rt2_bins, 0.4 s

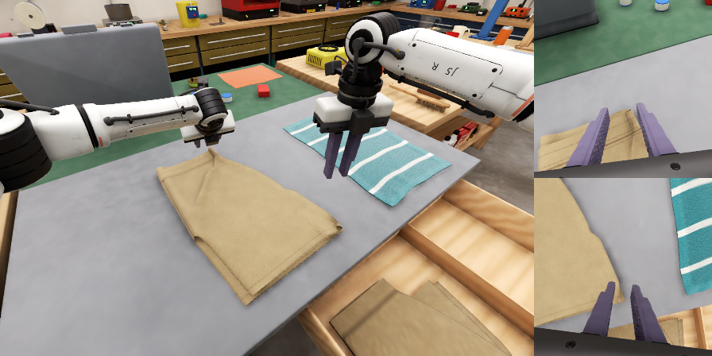R 554 -110 983, 0 0 -100, 29 -96 0, 26. L 726 251 924, 60 34 -73, 49 -87 0, 44. Base. Head 6 43. Camera 153 7 1322, 73 7 -68, 10 -100 0

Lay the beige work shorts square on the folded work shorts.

0 128 129 128 128 128 128 204 127 130 128 128 128 128 167 128 128 164 128 128
